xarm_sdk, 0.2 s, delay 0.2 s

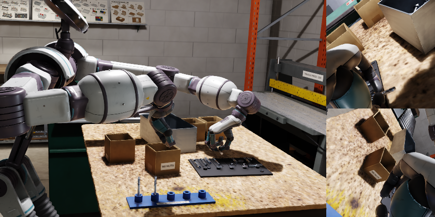R 521 -339 186, 41 8 -91, -28 96 -4, 6, tips 24 39 133, 26 77 135, 9 54 93. L 748 69 38, 0 0 -100, 97 25 0, 0, tips 24 -46 133, 28 -68 136, 9 -55 82. Base. Camera 481 -1726 615, 1 98 -21, 100 0 4
right.set_servo_cartesian([521.3, -338.8, 186.5, -177.6, 24.6, -162.6])
right.set_gripper_position(42)
right.move_thumb(23.8, 39.5, 132.7)
right.move_index(26.3, 77.1, 135.2)
right.move_middle(8.8, 54.5, 93.0)
left.set_servo_cartesian([748.1, 68.9, 38.1, -179.7, 0.1, 104.5])
left.set_gripper_position(0)
left.move_thumb(24.3, -46.0, 132.9)
left.move_index(27.5, -67.9, 135.8)
left.move_middle(9.0, -54.9, 82.0)
base.move(0.0, 0.0, 0.0)

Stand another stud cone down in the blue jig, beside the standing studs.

right.set_servo_cartesian([565.6, -279.6, 254.0, -165.9, 42.2, -152.9])
right.set_gripper_position(39)
right.move_thumb(23.7, 39.6, 132.7)
right.move_index(26.2, 77.5, 134.9)
right.move_middle(8.8, 54.5, 93.2)
left.set_servo_cartesian([727.0, 14.5, 125.8, -179.0, -6.4, 112.8])
left.move_thumb(24.3, -46.9, 132.5)
left.move_index(27.8, -66.6, 135.1)
left.move_middle(9.0, -55.1, 84.6)
